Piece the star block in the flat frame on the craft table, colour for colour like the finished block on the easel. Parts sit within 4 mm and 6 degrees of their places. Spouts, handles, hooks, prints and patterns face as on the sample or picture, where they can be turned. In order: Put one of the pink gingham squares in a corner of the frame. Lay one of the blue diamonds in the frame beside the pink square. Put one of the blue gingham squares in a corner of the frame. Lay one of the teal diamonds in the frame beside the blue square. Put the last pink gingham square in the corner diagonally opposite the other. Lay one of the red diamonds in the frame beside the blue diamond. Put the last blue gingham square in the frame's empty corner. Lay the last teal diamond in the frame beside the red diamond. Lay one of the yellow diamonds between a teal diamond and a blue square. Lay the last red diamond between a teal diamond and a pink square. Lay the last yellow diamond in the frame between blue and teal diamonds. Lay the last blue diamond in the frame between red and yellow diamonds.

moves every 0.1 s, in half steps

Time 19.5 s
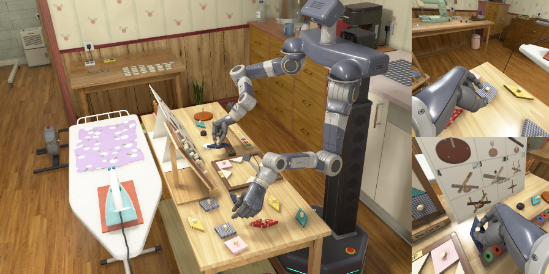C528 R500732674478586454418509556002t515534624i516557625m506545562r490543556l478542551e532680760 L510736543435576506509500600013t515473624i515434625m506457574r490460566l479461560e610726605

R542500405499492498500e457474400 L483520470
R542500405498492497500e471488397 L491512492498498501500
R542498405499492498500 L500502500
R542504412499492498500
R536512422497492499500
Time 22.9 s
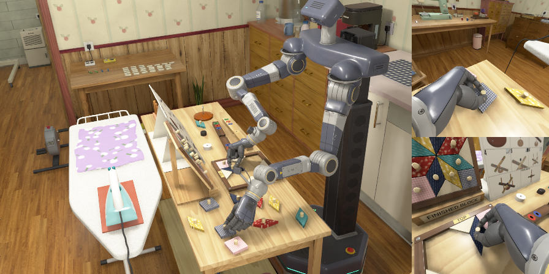C528 R514744640471584455416500554002t515534624i516557625m506545562r490543556l478542551e527680717 L502746540435576505507500600002t515466624i516443625m506456572r490460564l479461557e605724603

L501498502m500500497r500500497l501499498
Lm500500497l501500498
Lm500500497r500500497l500500498
Lm500500497r500500497l500500498
Rt501511496
R501500502t500505498i501494498 L501486502m500500497r500499497l500499498
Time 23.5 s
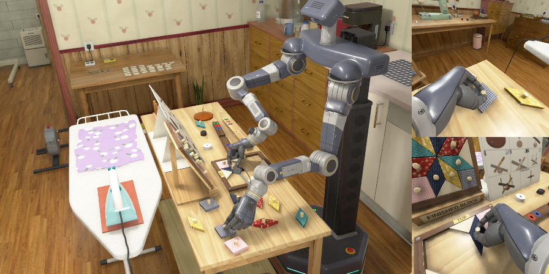C528 R514744640471584455416499554002t515534624i516557625m506545562r490543556l478542551e527680717 L502746540435576505507500600002t515466624i516443625m507456567r491460559l479460553e605723603

Rt500499500i500501500 L501464502502498499500
Rt500499500i500502500 L504444519503500501500m500500497l500499498
R501498502t500498500i499503500 L510434545503504501500m500499498r499499499
R500484504t500497500i499504500 L515450572503506498500
R499462507500502500500t500495500i499506500m500499503r500498502l500499502 L517472591503506498500
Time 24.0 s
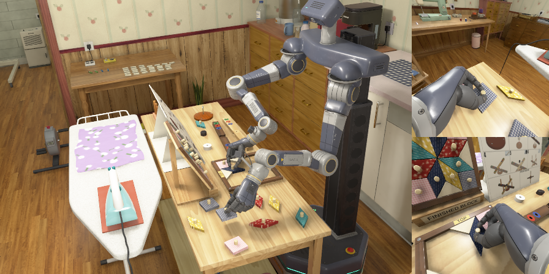C528 R514741640470584455416499554008t514530624i515562625m506545562r490543556l478542551e526680717 L504733551435576508509497600002t515466624i516443625m507455563r490459556l478459551e605724604

R494456531500510500500m500499504r500499504l500499503 L518490600503504498500m500500499r500498499l500499500
R487462567498522501500m500499508r500497504l501498505 L518496600503504498500
R480474590498530501500i500502500m500500505r500499506l500499503 L519498602503506498500
R477490598501532502500m500500503r500499503l501498504 L519498602505506497500
R477498601501532502500m500500502r500500502 L518500600505506497500
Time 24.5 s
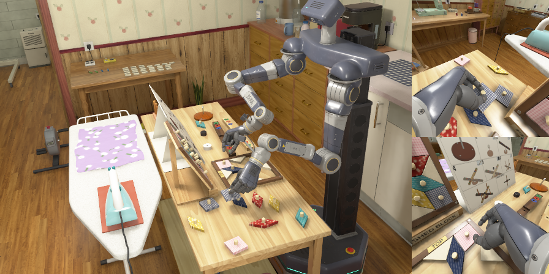C528 R509734661460584463431499572013t514527624i515567625m507544570r490540563l478539557e524677729 L510732579437577514514493599002t515466624i516443625m507455562r490457556l478458551e612729615

R477500598500532500500m500500502r500500502l501499503 L518500600503506498500
R477500598500532500500m500500502 L520500599504506500500
R478500600501532502500m500500502r500500502 L520498599506506499500
R477498598501530502500m500500502r500500502 L517502594
R475498597498530501500m500500502 L515510588503504498500
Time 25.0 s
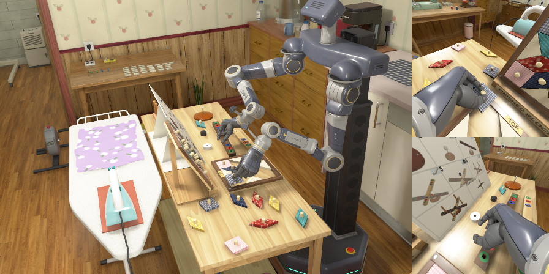C528 R501734689450583476455499589013t514527624i515567625m507544573r490540566l479539559e526676747 L515733606439577519518489598002t515466624i516443625m507455562r490457556l478458551e618731622

R476500599498532501500 L512520567503504498500
R477500598501532502500 L510528538502504499500
R476498596501532502500 L505524518
R476498596500532500500
R476500596500532500500 L502500499
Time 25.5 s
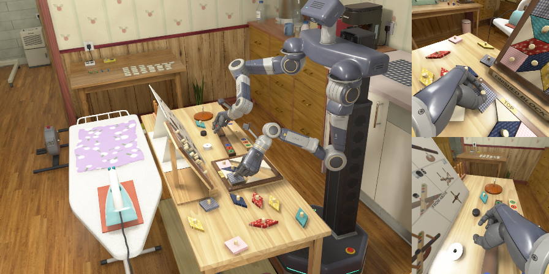C528 R494734717445583492485500599013t514527624i515567625m507544574r490540566l479539559e533673765 L516738614440577522520488597002t515466624i516443625m507455562r490457556l478458551e623732625

R476500596501532502500
R476498596501532502500
R475498597501532502500
R476498596500532500500
R476498596500530500500
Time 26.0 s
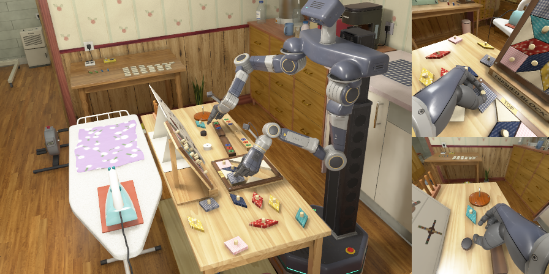C528 R487735745444582509515500599013t514527624i515567625m507544574r490540566l479539559e540670778 L516738614440577522520488597002t515466624i516443625m507455562r490457556l478458551e623732625

R474500593501530502500
R474504584499528503500
R476512567498522501500
R478518542500514500500
R486514520500508500500
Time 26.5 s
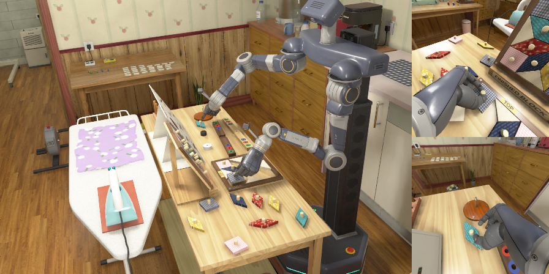C528 R481738764446582520535500594013t514527624i515567625m507544574r490540566l479539559e544670782 L516738614440577522520488597002t515466624i516443625m507455562r490457556l478458551e622732624

R496504505
hold
R503498498
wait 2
L502500499
R498506501 L503504498502498499500
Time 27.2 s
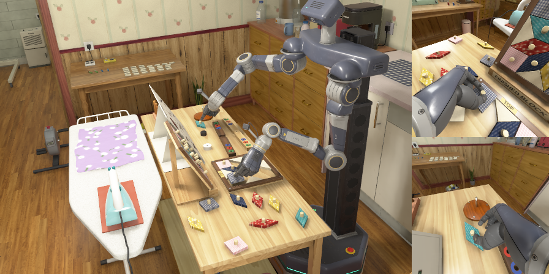C528 R480739765447582520536500593013t514527624i515567625m507544574r490540566l479539559e544670782 L516738614440577522520488597002t515466624i516443625m507455562r490457556l478458551e622732624

R490520503503500501500 L505508497502494499500
R486528503 L502510496500494500500
R484528504t501499500 L501510497
R489520504t501503500i500496500 L500508496
R495510503 L501504493
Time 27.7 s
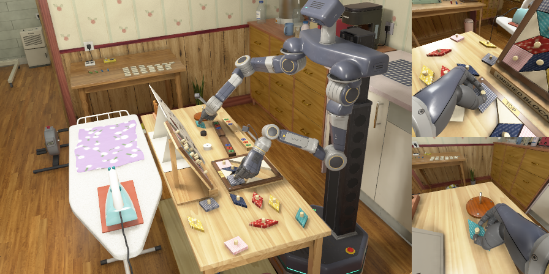C528 R476745766447582521536499593013t515527624i515566625m507544574r490540566l479539559e542674779 L516740613440577520517488598002t515466624i516443625m507455562r490457556l478458551e623732625

Ri500496500 L502506495499500503500
R502498499t500503500i501495500 L503512498497500502500
L504514502491500505500
Rt500503500i501495500 L505512504483500510500
Ri500495500 L505510504484500509500
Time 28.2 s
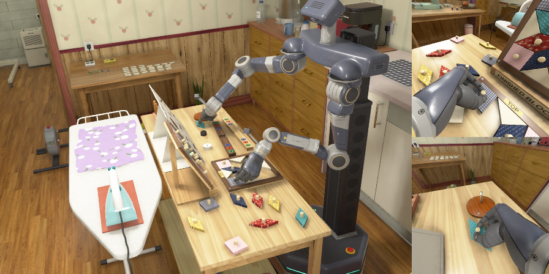C528 R476746766447582521536500593005t515532624i516559625m507544574r490540566l479539559e542674779 L516743613437576514517496598002t515466624i516443625m507455562r490457556l478458551e627732627

Rt500503500i500495500 L503504501493500504500
Rt500502500i500497499
Rt500507498i501492497m500500498r500500498l500501499
Rt501512496i502488495m500500497r500500497l501500497
Rt501513496i502488495m500500497l501500497
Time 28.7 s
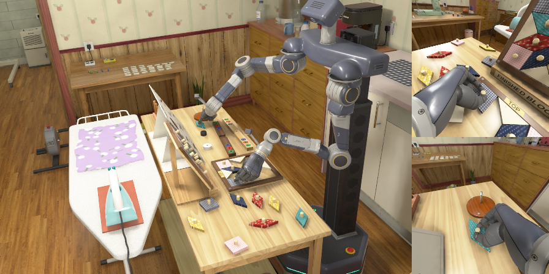C528 R476746766446582521536500593002t515533624i516556625m507544572r490540564l479539558e542674778 L516744613435575512517499599002t515466624i516443625m507455562r490457556l478458551e628732627

Rt501514496i502486495m500500497r500500497l501500497 Li502513495
R502484499500498500500m500500497r500500497 Lt501493498i501506498
R502462499m500500497l500500498 L502502499t500501500i500499500
R508446486500488500500m500500497r500500497l500500498 Lt500502500i500498500
R514440469499472498500 L502500499t500503500i500497500
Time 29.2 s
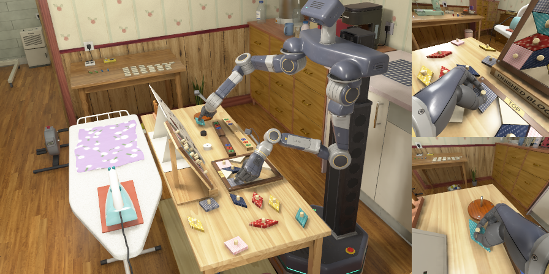C528 R476741766446582520534500594002t515533624i516556625m507544568r491540561l479539555e543670781 L516744613435575512517499599004t515467624i516442626m507455562r490457556l478458551e628732627

R521452451501464497500m500500497r500501497l500501498 L502486496t500504500i500497500
R526472437501464497500 L502462495t500506500i499493500m500501503r500502502l500501502
R530486430502464499500m500500497 L503454469500498500500t500503500m500501504r500501504
R530496428500464500500m500501498r499501499l500501499 L505462433500494500500m500503506r500503504l501502505
R529498426499464498500 L507476407500492500500m500500507r500501506l500501503
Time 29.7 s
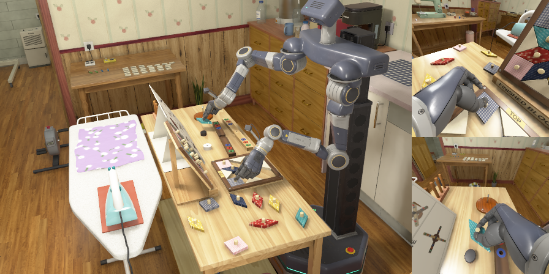C528 R483732747444583499497499600002t515533624i516556625m507544564r490541557l479540552e544663783 L517736606435575510515499599013t515473624i515434625m507457567r490459559l478459554e625732626

R528498427501464497500 L509490398500492500500m500499505r500500504
R528498427501462497500r500501499l500501499 L508496397498492501500m500500503r500500504l500500502
R528498427501462497500 L508498397499492503500m499500502
R529498429501464497500 L508500397501492502500m499500502r500500502
R529498429499464498500 L508498397500492500500r500500502l500500502
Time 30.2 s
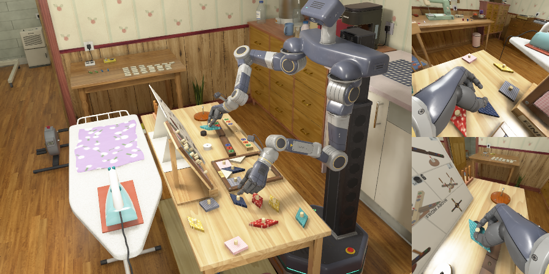C528 R490732726450585481463499593002t515533624i516556625m507545563r490542556l478542551e540660779 L518735577434575506508499600013t515473624i515434626m506457572r490460565l478460557e621731623

R529498429499464498500 L508498397500492500500m500499502r500500501
R528498427501464497500 L509500398500492500500l501500501
R528500427501464497500 L507500399498492501500m500500501l501501501
R528498427499464498500 L507498399498492501500
R528498427499462498500 L509498398500492500500
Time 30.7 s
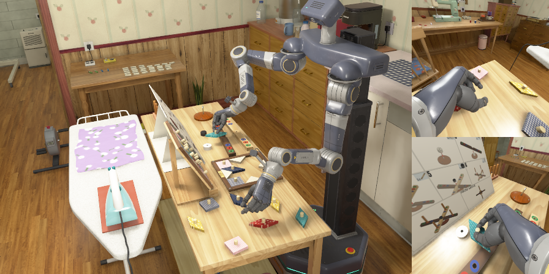C528 R497732705461586465433500574002t515533624i516556625m507545563r490542556l478542551e535658773 L519735548434575501501499600013t515473624i515433626m506457574r490460566l479461559e613729614

R527498430501462497500 L508498397500492500500
R527498430501464497500 L505502403500492500500
R526498428499464498500 L500508410498492501500
R526500428499464498500 L491514432498494501500
R526500428501464497500 L485520461
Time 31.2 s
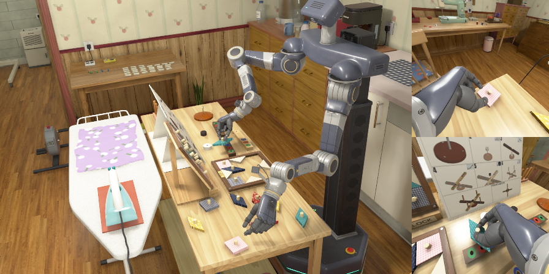C528 R505732684478586455411501546002t515533624i516556625m507545563r490542556l478542551e530657765 L518737523434575497494499600013t515473624i515433626m506457574r490460566l479461560e605724603

R526498428501464497500 L486518483500498500500
R526498428499462498500
R526498428499462498500
R526498428499464498500
R526498428501464497500
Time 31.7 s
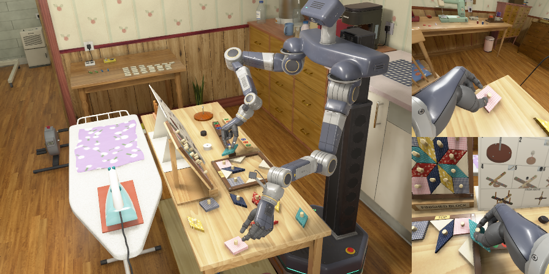C528 R512732663497587451401503512002t515533624i516556625m507545563r490542556l478542551e526655754 L517739520434575496493499600013t515473624i515433626m506457574r490460566l479461560e604723601

R526498428501464497500
R526498428499464498500
R527498425499464498500
R525498426501464497500
R526498428501464497500
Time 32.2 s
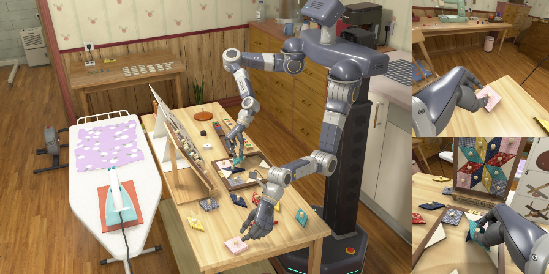C528 R520732642516587454403506477002t515533624i516556625m507545563r490542556l478542551e523652741 L516739520434575496493499600013t515473624i515433626m506457574r490460566l479461560e604723601

R526502428499464498500
R526508428499464498500
R520518443499470498500
R514526464499480498500
R507524484500490500500
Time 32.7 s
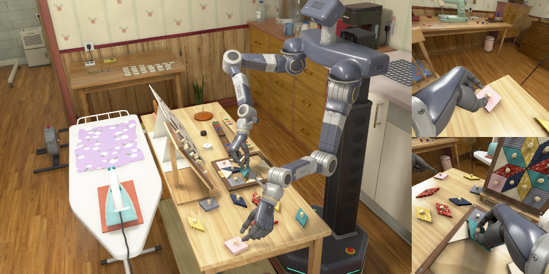C528 R526736625531587461414508450002t515533624i516556625m507545563r490542556l478542551e522650726 L517739520434575496493499600013t515473624i515433626m506457574r490460566l479461560e604723601

hold
R502500503
hold
hold
hold
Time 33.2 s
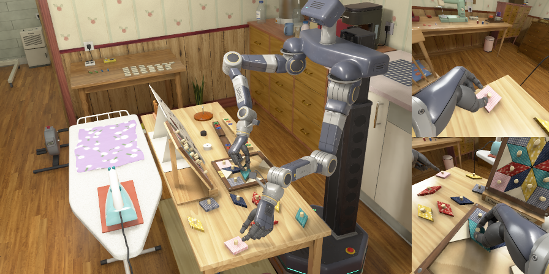C528 R526737625531587461414507449002t515533624i516556625m507545563r490542556l478542551e522651725 L517739520434575496493499600013t515473624i515433626m506457574r490460566l479461560e604723601

R500504504500498500500 L494506501
R500508504500494500500 L482518501497500499500
R498510501 L475524500
R500510496 L478524501t500499500i500501500
R501508493 L484516500t500495500i500506500
